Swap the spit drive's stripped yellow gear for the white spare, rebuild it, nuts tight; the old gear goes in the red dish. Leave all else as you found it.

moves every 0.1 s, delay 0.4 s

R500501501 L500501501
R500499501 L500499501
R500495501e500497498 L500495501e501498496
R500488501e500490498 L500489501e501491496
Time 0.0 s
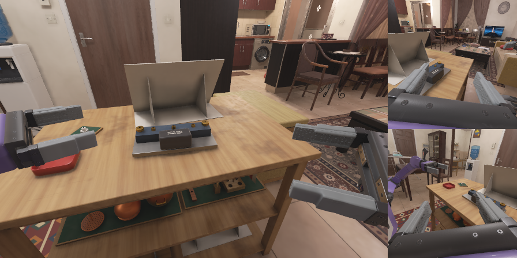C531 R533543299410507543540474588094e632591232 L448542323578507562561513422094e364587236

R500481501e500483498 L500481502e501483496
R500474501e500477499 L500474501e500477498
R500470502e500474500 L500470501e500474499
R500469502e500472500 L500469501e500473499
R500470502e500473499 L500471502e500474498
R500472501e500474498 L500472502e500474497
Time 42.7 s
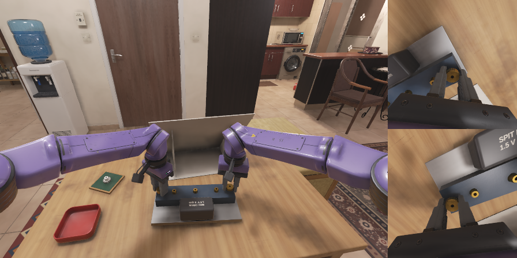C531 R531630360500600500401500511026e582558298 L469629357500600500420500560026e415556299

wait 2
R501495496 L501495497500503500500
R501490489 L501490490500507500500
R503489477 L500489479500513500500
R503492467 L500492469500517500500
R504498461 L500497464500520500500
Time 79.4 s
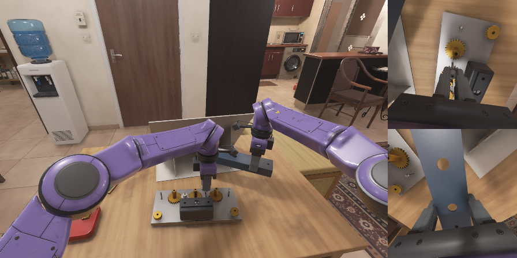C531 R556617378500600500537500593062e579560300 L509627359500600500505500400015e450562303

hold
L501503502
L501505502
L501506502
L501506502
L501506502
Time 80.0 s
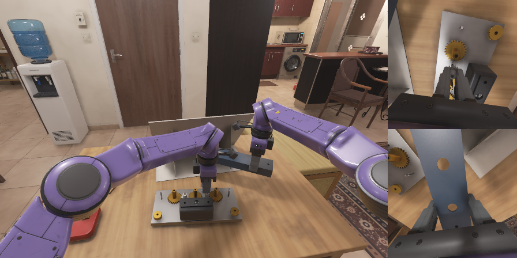C531 R556617378500600500537500593062e579560300 L509629359500600500505500400015e449563304

L500507502
L500509502
L500511502
L501512502
L501511502
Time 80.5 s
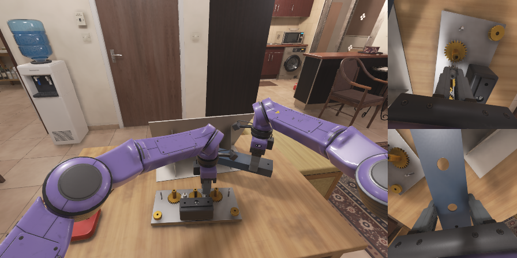C531 R556617378500600500537500593062e579560300 L509631359500600500505500400015e449564304

L501509502
L500508502
L500507502
L500507502
L501507503
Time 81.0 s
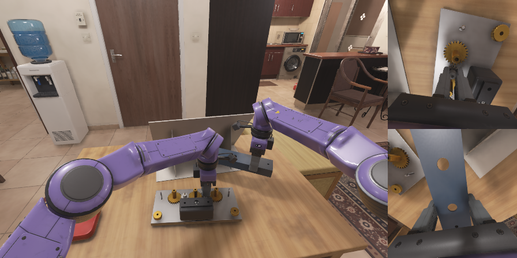C531 R556617378500600500537500593062e579560300 L509634359500600500505500400015e449566305

L501507503
hold
L500504502
hold
hold
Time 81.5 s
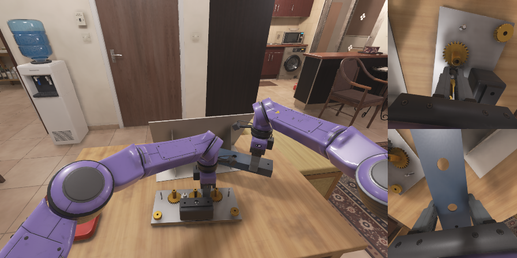C531 R556617378500600500537500593062e579560300 L509636359500600500505500400015e449567305

hold
L501502502500500500512
hold
hold
hold
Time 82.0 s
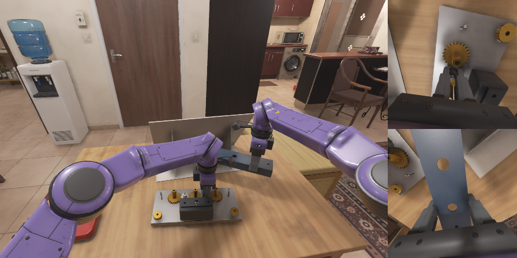C531 R556617378500600500537500593062e579560300 L509637359500600500505500400015e449567305

L501496502
L500487502
L500474502
L500462502
L497458495500500500506
L491462482
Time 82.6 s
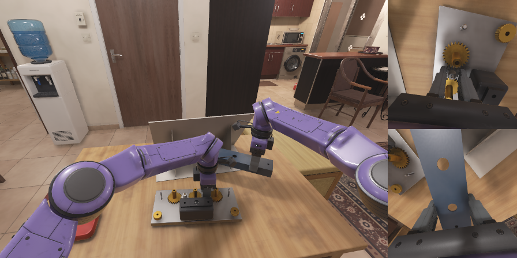C531 R556617378500600500537500593062e579560300 L509637359500600500505500400027e449567305

L484472469500500500505e462458488
L480482462
L480490463
L484495470
L489498479
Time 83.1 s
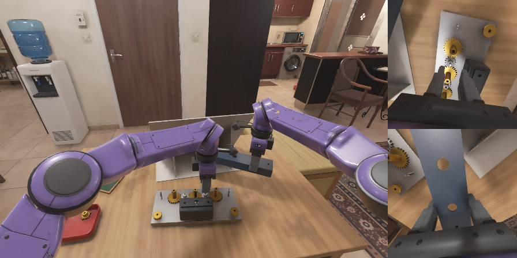C531 R556617378500600500537500593062e578560300 L508623356500600501505501400038e447560303

L494500487
L497501493499500500503
L498501497
hold
hold
